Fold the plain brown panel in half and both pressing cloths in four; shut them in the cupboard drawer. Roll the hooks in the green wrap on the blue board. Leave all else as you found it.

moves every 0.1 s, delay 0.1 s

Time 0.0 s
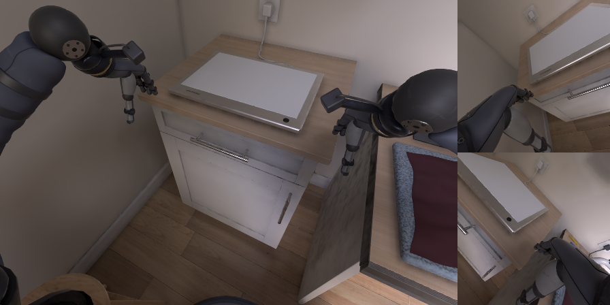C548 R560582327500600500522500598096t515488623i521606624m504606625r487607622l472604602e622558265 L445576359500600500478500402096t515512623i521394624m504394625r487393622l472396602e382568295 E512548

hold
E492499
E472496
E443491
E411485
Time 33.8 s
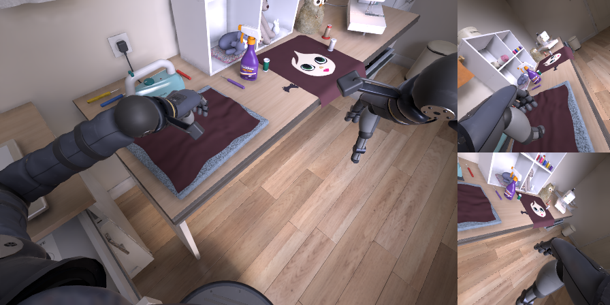C552 R565581325500600500526500597096t515488623i521606624m504606625r487607622l472604602e623557264 L478599355513594531461534414040t515481625i521426625m504426625r487425621l472423609e388589289 E515552

B500500431
B500500436
B500500441
L499500500 B500500446
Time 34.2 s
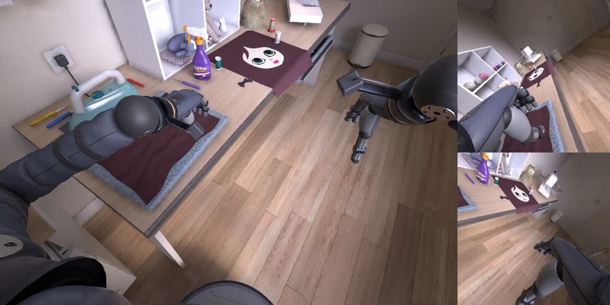C552 R565581325500600500526500597096t515488623i521606624m504606625r487607622l472604602e623557263 L478599355513594531461534414040t515481625i521426625m504426625r487425621l472423609e388589290 E515552

B500500451
B500500456
R499500500 L499500499 B500500462
B500500467
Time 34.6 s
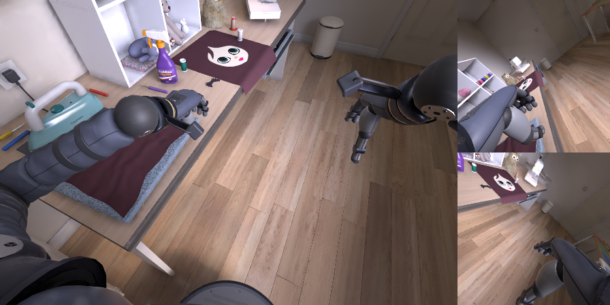C552 R565581325500600500526500597096t515488623i521606624m504606625r487607622l472604602e623557262 L478599355513594531461534414040t515481625i521426625m504426625r487425621l472423609e389589291 E515552

B500500474
B500500480
L499500500 B500500487
R499500501 B500500493
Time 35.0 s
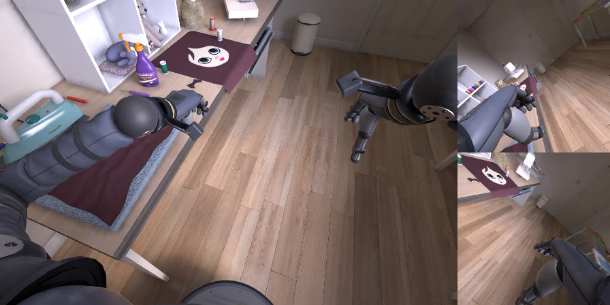C552 R564581325500600500526500597096t515488623i521606624m504606625r487607622l472604602e624557261 L477599354513594531461534414040t515481625i521426625m504426625r487425621l472423609e389589292 E515552

B503500498
B513500500
R500500501 B527500500
B540500500
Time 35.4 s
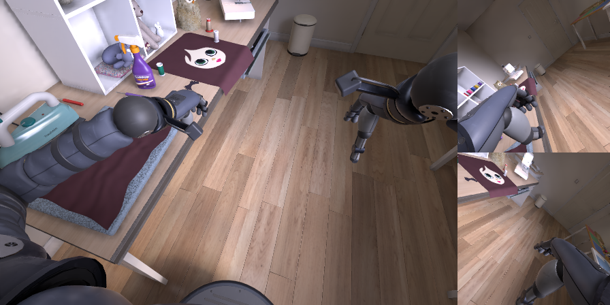C552 R564581325500600500526499597096t515488623i521606624m504606625r487607622l472604602e624557261 L477598355514594532461534414040t515481625i521426625m504426625r487425621l472423609e390589292 E515552

B550500500
B558500500
B562500500
B562500500
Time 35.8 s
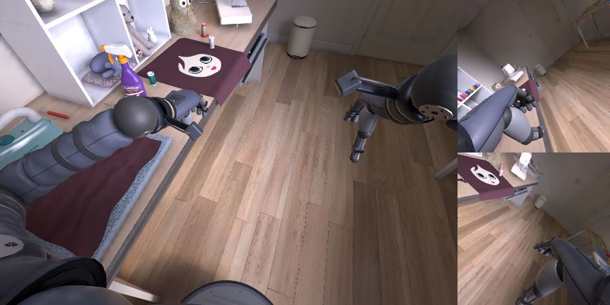C552 R564581325500600500526500597096t515488623i521606624m504606625r487607622l472604602e623557258 L477599354514594531461534414040t515481625i521426625m504426625r487425621l472423609e389589289 E515552

B559500500
B553500500
B544500500
B532500500
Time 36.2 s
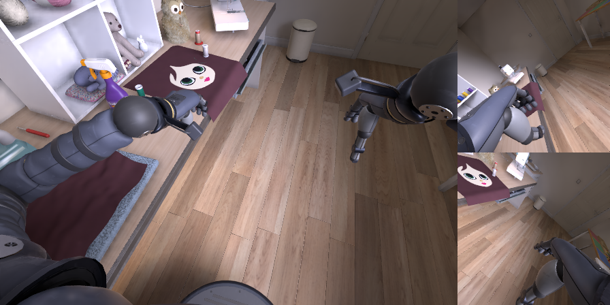C552 R564581325500600500526500597096t515488623i521606624m504606625r487607622l472604602e623557258 L477599354513594531461534414040t515481625i521426625m504426625r487425621l472423609e389589289 E515552

B518500500
B506500502
B502500509
B503500519
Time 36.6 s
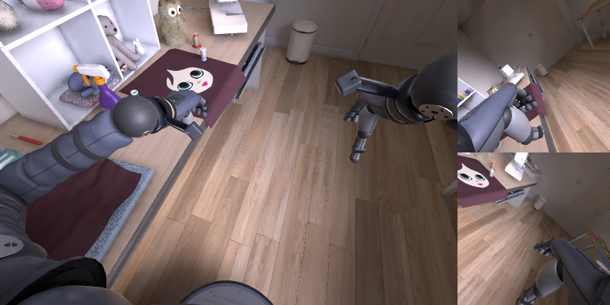C552 R564581325500600500526500597096t515488623i521606624m504606625r487607622l472604602e624557260 L477599354513594531461534414040t515481625i521426625m504426625r487425621l472423609e390589292 E515552

L499500501 B506500531
R499501503 B509500541
L498501501 B512501550
B514501558
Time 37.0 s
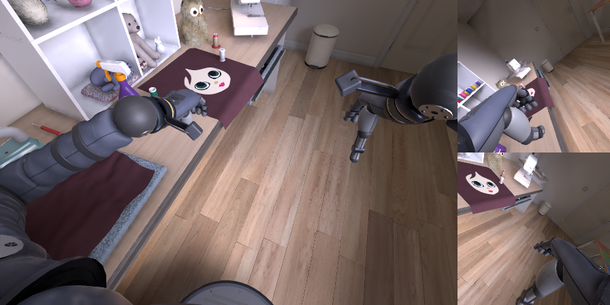C552 R564581325500600500526500597096t515488623i521606624m504606625r487607622l472604602e624557258 L477599354513594531461534414040t515481625i521426625m504426625r487425621l472423609e390589293 E515552

R499500500 B515501565
B516501571
R499500501 B517501576
L499500500 B518501579
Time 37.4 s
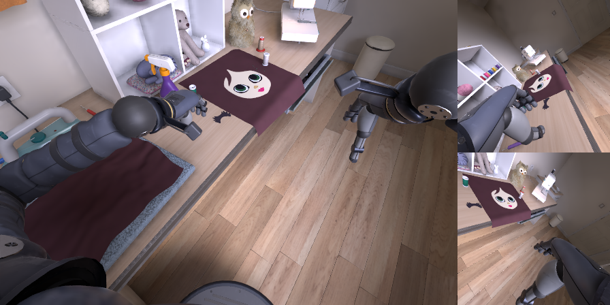C552 R564581325500600500526500597096t515488623i521606624m504606625r487607622l472604602e624557256 L477599354513594531461534414040t515481625i521426625m504426625r487425621l472423609e391589294 E515552

B519502580
B519502580
B518502578
B517501575
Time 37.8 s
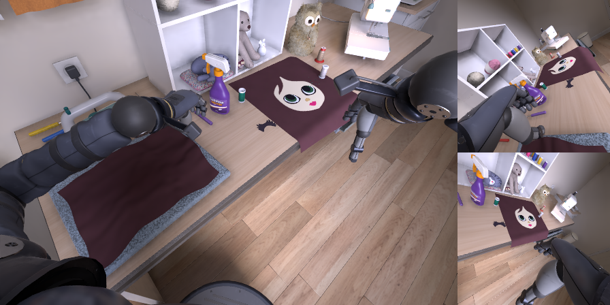C552 R564581325500600500526500597096t515488623i521606624m504606625r487607622l472604602e625557256 L477599354514594531461534414040t515481625i521426625m504426625r487425621l472423609e391589293 E515552

B516501572
B515501567
B514501560
B512501551
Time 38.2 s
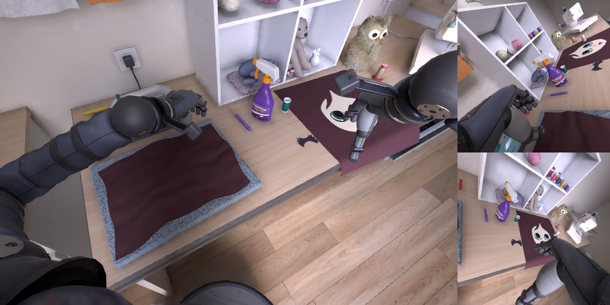C552 R564581325500600500526500597096t515488623i521606624m504606625r487607622l472604602e624557258 L477599354514594531461534414040t515481625i521426625m504426625r487425621l472423609e390589293 E515552

R501500499 B510501542
L501499499 B507501532
B505501522
R501500499 B502501511
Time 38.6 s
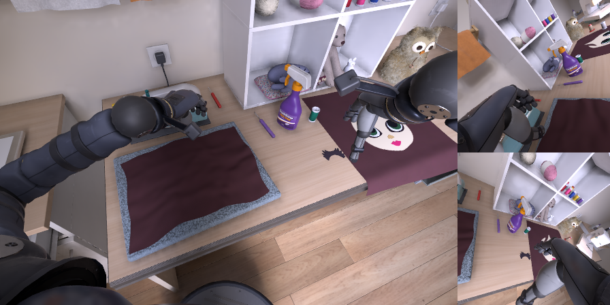C552 R564581325500600500526500597096t515488623i521606624m504606625r487607622l472604602e624557260 L477599354514594531461534414040t515481625i521426625m504426625r487425621l472423609e390589292 E515552

L502500500
R501500499
hold
hold
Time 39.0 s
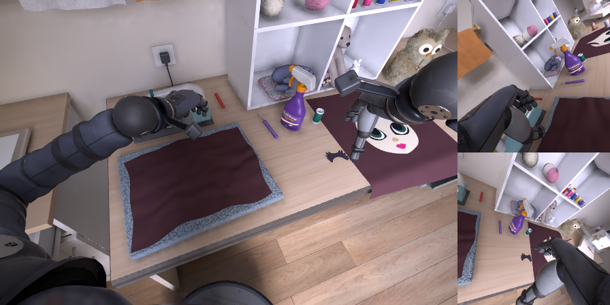C552 R564581325500600500526500597096t515488623i521606624m504606625r487607622l472604602e624557261 L477599355514594531461534414040t515481625i521426625m504426625r487425621l472423609e389589292 E515552

B500500500
hold
hold
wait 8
B500500505
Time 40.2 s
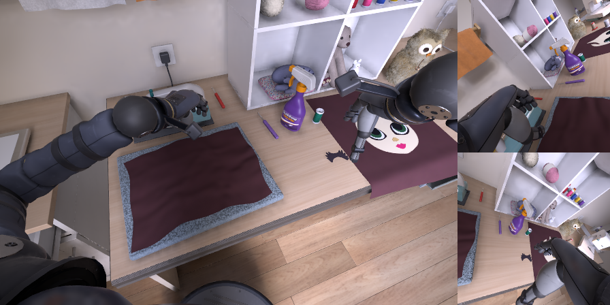C552 R564581325500600500526500597096t515488623i521606624m504606625r487607622l472604602e624557261 L477599355514594531461534414040t515481625i521426625m504426625r487425621l472423609e390589292 E515552

B500500517
B500500534
R498500501 L498500500 B500500549
B500500561
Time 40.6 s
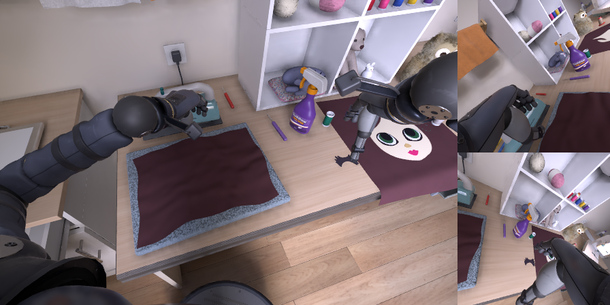C552 R564581325500600500526500597096t515488623i521606624m504606625r487607622l472604602e624557258 L477599355513594531461534414040t515481625i521426625m504426625r487425621l472423609e391589294 E515552

L498500500 B500500568
B500500570
B500500567
B500500560
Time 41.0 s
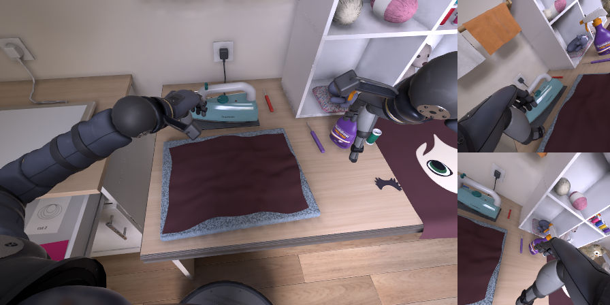C552 R564581325500600500526500597096t515488623i521606624m504606625r487607622l472604602e625557258 L477599355514594531461534414040t515481625i521426625m504426625r487425621l472423609e391589294 E515552

B499500549
B499500535
B500500518
L502499499
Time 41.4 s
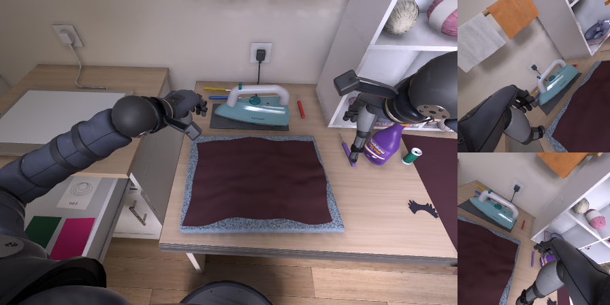C552 R564581325500600500526500597096t515488623i521606624m504606625r487607622l472604602e624557260 L477599355514594531461534414040t515481625i521426625m504426625r487425621l472423609e390589292 E515552

R502500499 L503500500
hold
hold
hold
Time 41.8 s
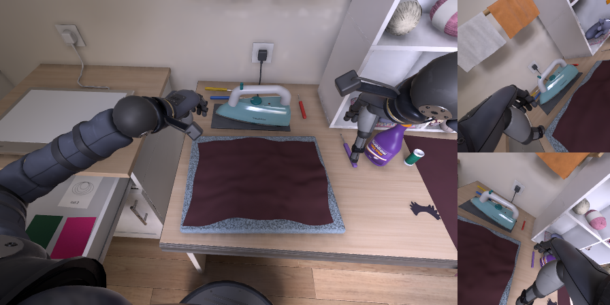C552 R564581325500600500526500597096t515488623i521606624m504606625r487607622l472604602e624557261 L477599354514594531461534414040t515481625i521426625m504426625r487425621l472423609e389589292 E515552

hold
hold
R493508496500505500500r500497500l500498501 L509504503499507502500
R486516492500510500500t500508502i500496501m500498500r500494500l500496502 L518509506497513503500
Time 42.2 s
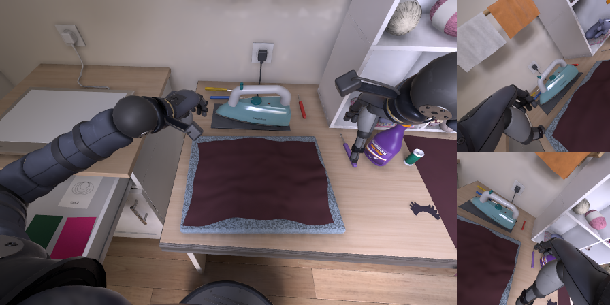C552 R564581325500600500527500596096t515488623i521606624m504606625r487607622l472604602e624557261 L478599355514594531460534415040t515481625i521426625m504426625r487425621l472423609e390589292 E515552

R482521491500513500500t500503501i500497501m500497500r500497500l500498501e489505516 L522512509496516503500
R482521492500513500500t500507501i500493501m500491500r500495500l500496502e487498518 L522512509497516503500
R483519491500512500500t500505500i500494500m500495500r500495500l500496502e487494518 L522511508497516504500
R483519490500512500500m500495500l500495503e486497518 L522511507496516504500
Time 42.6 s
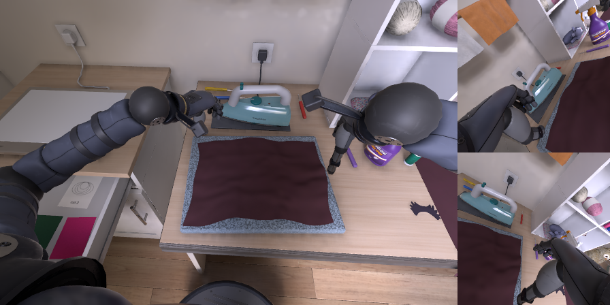C552 R556590321500600500544500590090t515495625i521599626m504600625r488600622l472600605e619559267 L487604358515596523440527425040t515481625i521426625m504426625r487425621l472423609e394589297 E515552

R483520491500513500500t500503500i500496500m500495500r500495500l500495502e483498520 L522511508496516503500
R483521491500513500500t500504500i500495500m500491500r500495500l501494503e483497520 L522511508497516503500
R483520492500512500500t500504500i500495500m500495500r500495500e481496520 L522512508497516504500
R483519491499512500500t500508500i500496500m500495500r500495500l500494502e479498520 L522511508497516504500
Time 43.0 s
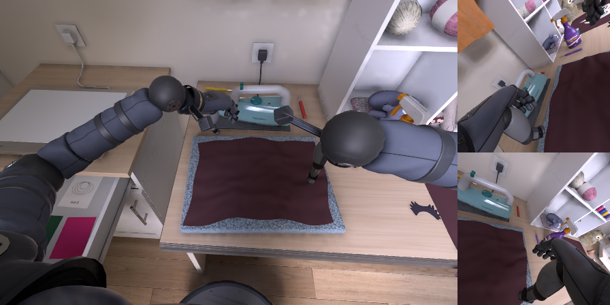C552 R549598317500600501560499580077t515500625i521593625m504592625r488594622l472593608e613557275 L497609361513598514422519440040t515481625i521426625m504426625r487425621l472423609e402589304 E515552

R483520491499513500500t500504500i500495500m500495500r500495500e477500520 L522511508497516503500
R483520491500513500500t500507500i500495500m500495500r500495500l500494501e477500519 L522511508497516503500
R482520491500512500500t500504500i500495500m500495500r500495500l500496500e477500518 L522511508497516504500
R483520492500512500500i500495500m500495500r500495500l500496500e476499517 L522511507497516504500t500499500r500501500l500501500
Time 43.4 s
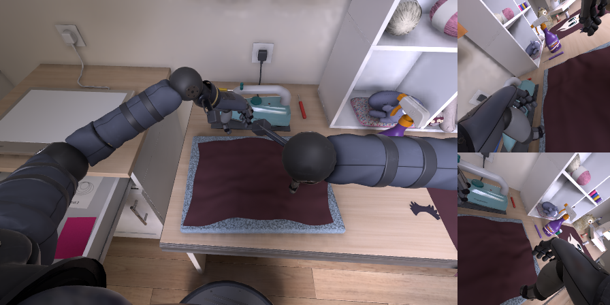C552 R542607313500600500574500567064t515507625i521587625m504587625r488587622l472586610e603557284 L506614364510599506409512460040t515481625i521426625m504426625r487425621l472423609e412588311 E515552

R483519494500512500500t500503500i500495500m500495500r500495500e475500516 L518512505498515503500
R483519496500511500500t500503500i500495500m500495500r500495500l500497500e476503514 L514514503499513502500i500501500m500501500
R482520496499510500500t500504500i500495500m500495500r500495500e474504513 L511515502500512502500
R482520497500510500500t500504500i500495500m500495500r500495500l500496500e476507511 L511514503500512502500r500501500l500501500
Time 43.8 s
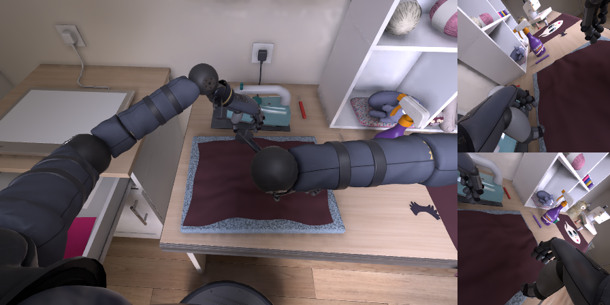C552 R534616311500600500584500554054t515511625i521581625m504581625r488581622l472582609e593558291 L513620366506600501402507480039t515480625i521426625m504426625r487426621l472424609e423587316 E515552

R482519497500510500500t500504500e475507510 L512515503500512502500
R483519497500510501500t500504500i500496500m500496500r500496500l500496500e475504509 L512516502500512502500t500499500i500501500m500501500
R482519498500510501500t500504500l500498500e474500509 L512515502500512502500
R482519498500510500500t500505500i500496500m500496500r500496500l500497500e472499509 L511514502500512502500t500498500r500501500l500501500
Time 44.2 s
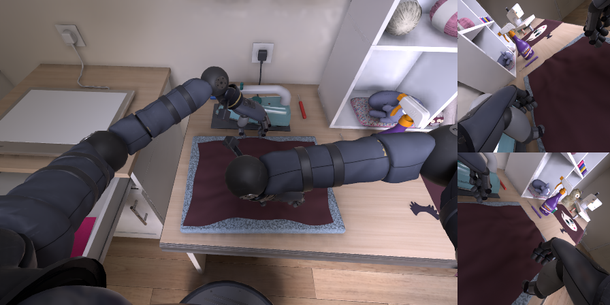C552 R527624310500600500591500541044t515515625i521575625m504575625r488576622l472577609e582560295 L518626367504600500400504498038t515480625i521427625m504427625r487426621l472424609e431587318 E515552

R482519497500510500500t500505500e474502507 L511514502500512503500t500499500
R484518497500510500500t500507499i500496500e475501506 L511514502500511503500
R491511498t501514497i500492499m500496499 L508508501
R497504500t499500500i500501500m499500500 L502503500501502500500
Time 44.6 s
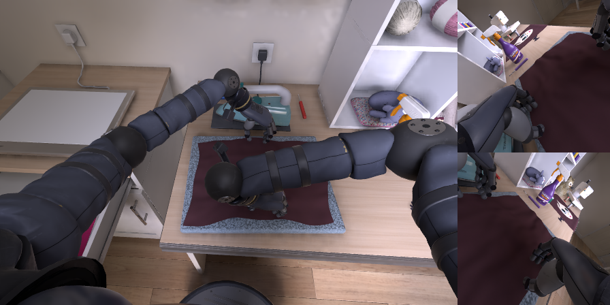C552 R520632309500600500596500527033t515523624i521571625m504572625r488573622l472575609e570560298 L523632368500600499401500514036t515479625i521428625m504427625r487427621l473425609e442586320 E515552

Rt499496501i500503500m500501500
L499500500500500500500
L500500500
hold
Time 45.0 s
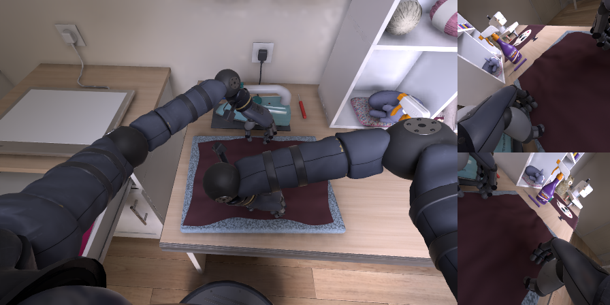C552 R519632309500600500596500527035t515522624i521572625m504572625r488573622l472575609e569560299 L523632368500600500401500515036t515479625i521428625m504427625r487427621l473425609e443586320 E515552

L500500500
R500502499e497496501 L500503500
R500505500e497496501 L500506500
R500507500e498500500 L500507500
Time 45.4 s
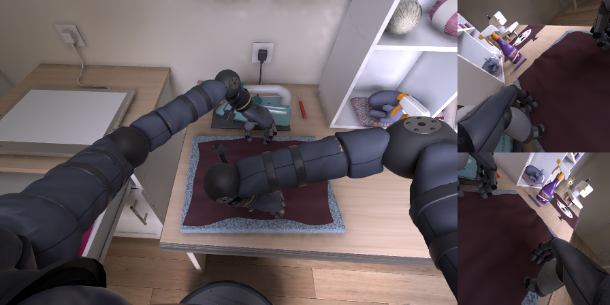C552 R519633309500600500596500527035t515521625i521572625m504572625r488573622l472575609e569559299 L523633368500600500401500515036t515479625i521428625m504427625r487427621l473425609e443586320 E515552

R500507500e498502500 L500507500
R500507500 L500507499
R500507500t501500500 L500507499
R500507500
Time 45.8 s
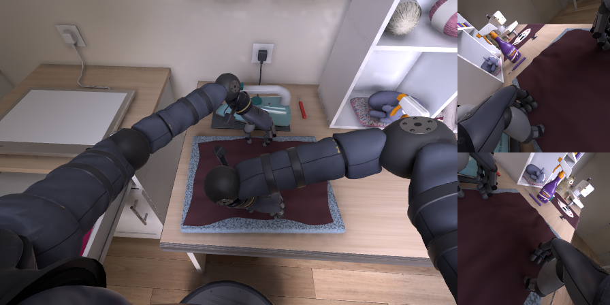C552 R519635309500600501596500527035t514522624i521573625m504573625r488573622l472575609e568560299 L523635368500600500401500515037t515479625i521428625m504427625r487427621l473425609e444587320 E515552

hold
Lt500499499
Li501499500
R500507500499501500500
R500505500t502499500 L499504500t501498500
R500503500t501502500i500497500m500497500r500498500l500497500 L499502500t500496500i501502500m500502500r500502500l500502500
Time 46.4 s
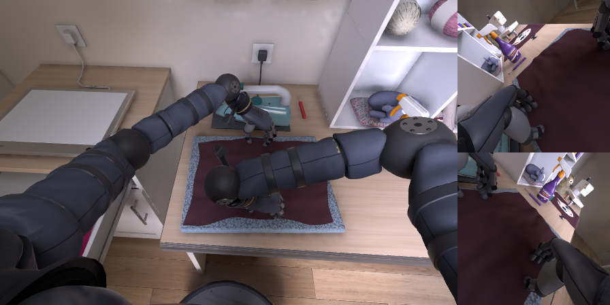C552 R520635310500600500596500526036t514522624i521573625m504573625r488573622l472575609e568560299 L523635368501600501401501515037t515480624i521428625m504428625r487427621l473425609e444587320 E515552

Rt502510499i500495500m500498500r500495500l500495500 Lt501489498i500505499r500505500l500506500
Rt503522495i500490498m500495499 Lt502476494i500512498m501507499r500505500
Rt503529491i500485496m500493498r500496500l500496500 Lt503471490i499516496m501509497r500505500l500505500
Rt502517494i500487497r500496500l500496500 Lt502482494i499510497m500508498r500504500l500504500
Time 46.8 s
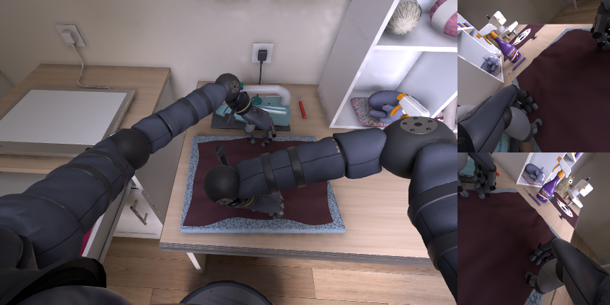C552 R520635309500600500597500526017t516536622i521568625m504569624r488568622l472571609e568560299 L523635368500600500401500515014t516463621i521437624m504431624r487432621l473430609e443587320 E515552

R499501500t498483505i500505502m500503502r500503500l500502500 Lt498519506i500491503m500496502r500497500l500497500
Rt498479507i500508503m500502502r500502500l500501500 Lt498522508i501491503m499495503r500498500l500498500
Ri500508503m500502503 Li501492503l500498500
Ri500506502 Li501494501m500497502
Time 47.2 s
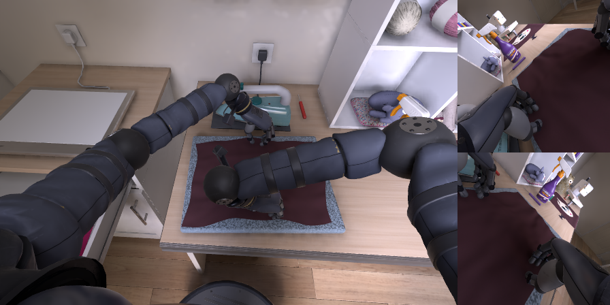C552 R520635309500600500596500526020t515531623i521565625m504567625r488569622l472570610e568560299 L523635368500600500401500515021t515471624i521435625m504433625r487432621l473430609e444587320 E515552

Rt500501500i500501500m500501500r500493500l501494500 Lt500497500i500498501m500499501r500506500l500506500
Rt500508498i500497499m500499499 Lt500493499i500501500m500501500
Rt501513497i500495499m500498499 Lt501488497i500504499m500502499
Rt501516496i500493498m500496499 Lt501490497i500505499
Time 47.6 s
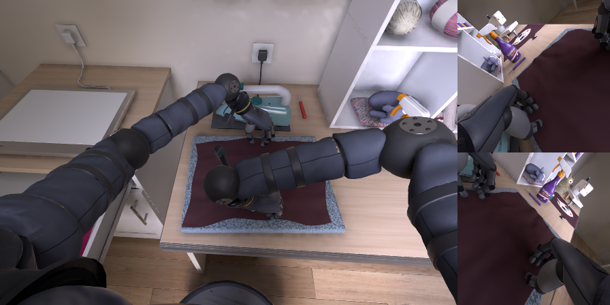C552 R520635309500600500596500526019t515532623i521565625m504567625r488563622l473565610e568560299 L523635368500600500401500515018t515467624i521434625m504434625r487437622l473435609e443587320 E515552

Rt502520493i500489497m500495499 Lt501487496i499508498m500504499r500501500l500501500
Rt503521491i499486496m500493498r500499500l500499500 Lt501484494i499511497m500505499
Rt499489504i500505502m500501501 Lt499508503i500498501m500499501r500501500l500501500
Rt499482506i500505502m500501502r500502500l500501500 Lt499504502i500500501m500500501r500502500l500502500
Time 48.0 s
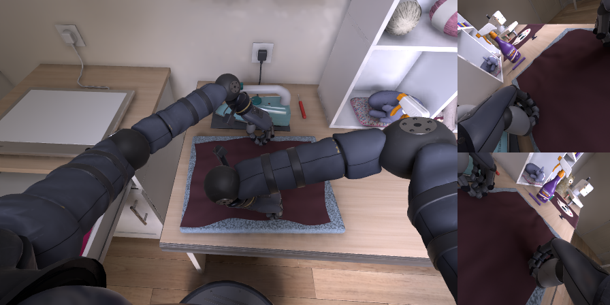C552 R520635309500600500597500526000t516550618i521558623m504561623r488561622l473564609e568560299 L523636368500600500401500515000t516452619i520442623m504438624r487438621l473436609e443587320 E515552

Rt499485506i500502502m500500502r500499500l500499500 Lt499513505i500498502m500502502r500501500l500501500
Rt500498501i500502501m500501501r500497500l500497500 Lt500504502i500497501m500499501r500502500l500502500
R500502500t500498501i500501501m500498501r500499500l500499500 Lt500496499i500501499m500502499r500502500l500502500
Rt499503500i500497500m500496500r500495500l500494500 Lt500497500i500504500m500505500r500505500l500505500
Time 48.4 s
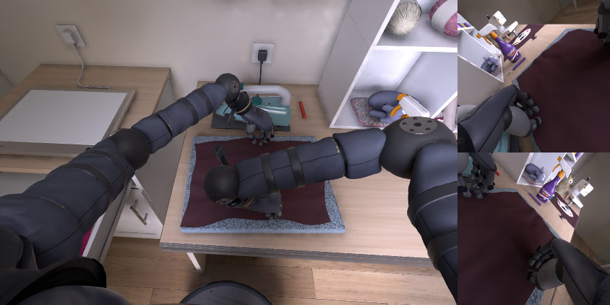C552 R519635309500600500596500526009t516536624i521559625m504562625r488560622l473562609e568560299 L523635368500600500401500515010t515464624i521440625m504438625r487440621l473438609e443587320 E515552

Rr500495500 Li500502501m500504501r500505500
Ri500496500m499500500r500495500l500494500 Lt500500502i500502501m500504501r500505500l500505500
Rt500504500i500496500m500501500r500495500l500494500 Lt500499501i500504500m500505500r500505500l500505500
Ri500496500r500495500l500494500 Lt500497500i500505500m500501499r500505500l500505500
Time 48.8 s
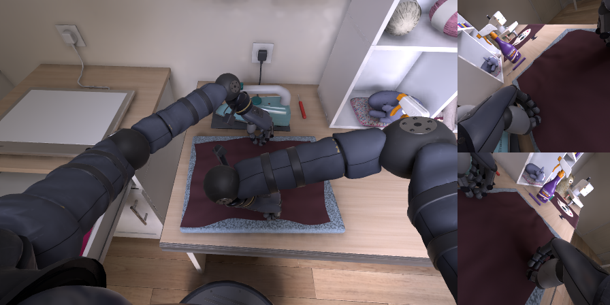C552 R519635309500600500596500526006t515537624i521556625m504560625r488555622l472556610e568560299 L523635368500600500401500515004t515460624i521443625m504441626r487446622l473444609e443587320 E515552

Rt500504500i500495500r500495500l500494499 Lt500494500i500505500r500505500l500505500
Rt500506500i500494500r500495500 Li500506500m500499500r500505500l500505500
Rt500503500i500495499l500498500 Lt500495500i500507499
Rt500504499i500498500m500499500r500501500l500502500 Li500508498
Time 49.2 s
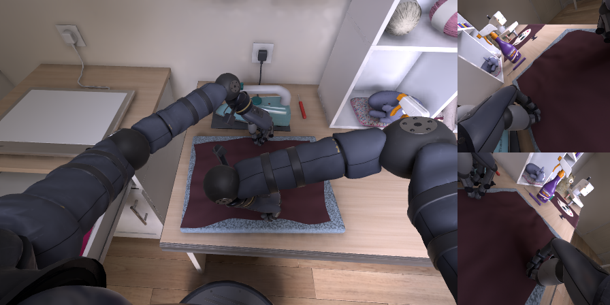C552 R519635309500600500596500526002t515539625i521551626m504561625r488549622l472549609e568560299 L523635368500600500401500515000t515457625i521446627m504442625r487452622l473450609e444587320 E515552

Rt501517494i499492497m500495499r500501500 Lt502481493i499514495m500506498
Rt503531485i498484493m500491497 Lt504464483i498522491m501511496
Rt506543473i498476487m500488494 Lt507454472i497527486m501513494
Rl500499500 Li497527486
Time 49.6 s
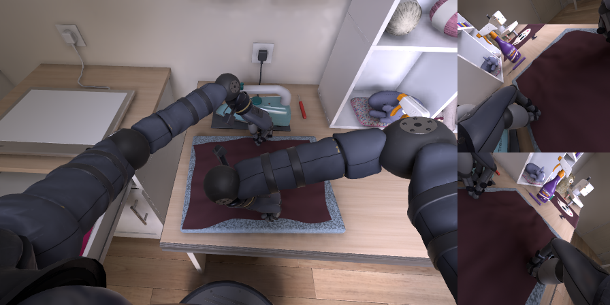C552 R519635309500600500596500526000t513548622i523548625m504555624r488549622l472551609e568560299 L523635368500600500401500515000t512452624i521450626m504446624r487453622l473451609e443587320 E515552

Rt508530480i496482490r500499500
Ri497483490 Lt509461475
Ri498483490
hold
Rt508528481
hold
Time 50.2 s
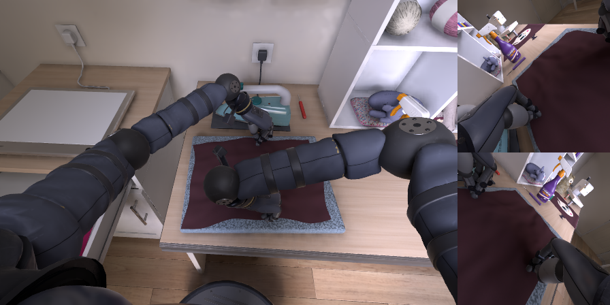C552 R519636309500600500597500526000t512554619i521544623m503557624r488548622l472550609e568560299 L523635368500600500401500515000t512449623i521452625m504444625r487453622l473451609e443587320 E515552

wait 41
R500495500 L500496500
R500491500i498483491 L499492500t509462476i497523488r500499500
R500492501t507517490i499492495m501494498r500504500l500504501 L498492500500499500500t507474485i498514492m500507496r500495500l499495501
R500497500500501501500t504499500i500503500m501497500r500507500l499506501 L496496500500498501500t504493496i499503498m500506499l499495500
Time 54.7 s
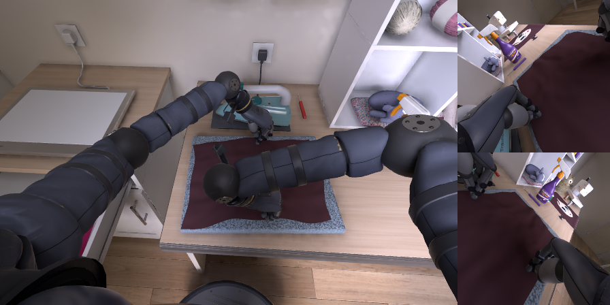C552 R519633309500600500596500526000t512554619i521545623m503557624r488548622l472550609e568559299 L523633368500600500401500515000t512449623i521452625m504444625r487453622l473451609e443587320 E515552

Rt503476504i501517502m501508501r500512500l499516501 L495499500500498501500t503516501i500489500m500495500r500491500l500488500
R501501501t503483504i502512503m500501501r500506500l500505500e499494501 L495500499500498501500t503511502i500495501m501502501r500495500l500495500
R501500501500501501500t502476504i502516503m500508501r500511500l501509499 L495500499500498500500t503518501i501487501m500493500r500489500l500491500
R500499501t502489502i501509502m500502501r500505500l501503499 L495500499500497500500t501508501i500496500m500498500r500495500l500496500
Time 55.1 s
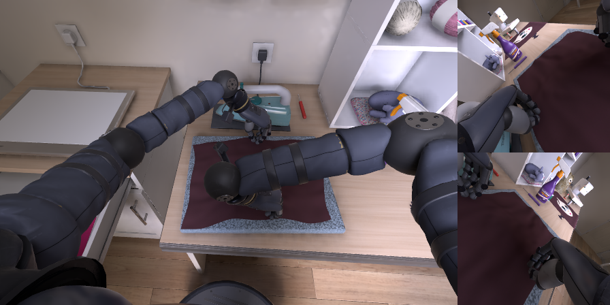C552 R519633309499600500597501525005t513538623i522556625m503561625r488559622l471561610e568557299 L520633368499600500401499512001t514460624i521444626m504443626r487444622l472441610e441587320 E515552

R500500501499501501500t500487500i500513500m501510500r500512500l500509500 L495500500500497501500t501512500i500489499m500490499r500490500l501492500
Rt501483500i499519500m500516500r500514500l499515501 L496500500500498501500t500517500i499484500m500484500r500484500l500487500
R500500500500501500500t501476501i499524500m500520500r500521500l500524500 Lt500523500i500477500m500479500r500478500l498479501
R500500500t501474501i499526500m500523500r500525500l500524497 Lt500526500i500475500m500476501r500475500l499478499
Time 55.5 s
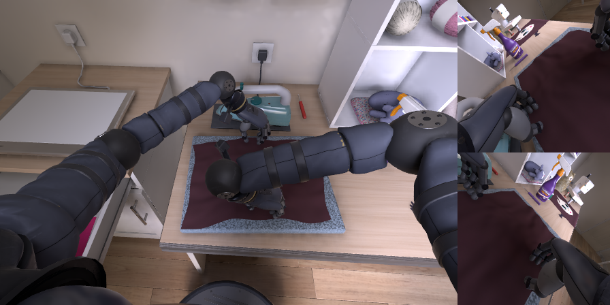C552 R519633310498600499597503524040t514519624i522575626m504575626r488574622l471576610e569557299 L518633368498600500400498508034t515477624i521428626m504429625r487429622l472429610e438587319 E515552

Rm500518499r500518500l501516496 Lt500522500i500479500m500478500r501482501l500481497
Rr500511499l501508497 Lr500486500l502489497
Ll501493497
Rt500499500 Ll500496498
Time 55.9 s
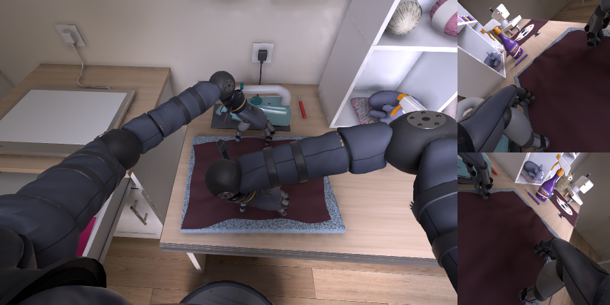C552 R519633310498600500597502523084t515497624i521596626m504596625r487596622l472596606e569557299 L518633368498600500400498508084t515502624i521404626m504404625r487405622l472406607e438587319 E515552

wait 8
L499500500
hold
hold
hold
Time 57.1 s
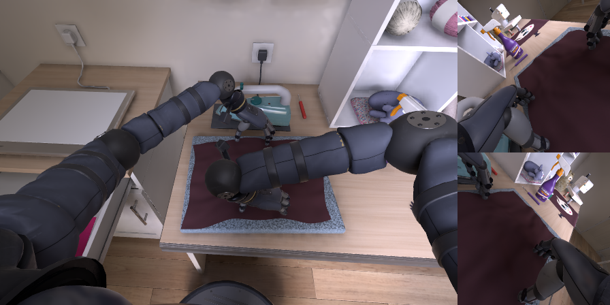C552 R519633310498600500597502523085t515497624i521597626m504597625r487597621l472598606e569557299 L518633368498600500400498508085t515503624i521404626m504403625r487403622l473405607e438587319 E515552

R500502500 L500502500
R500504500 L500504500
R500505500 L500505499
R500505500 L500505499
R500505499 L500505500
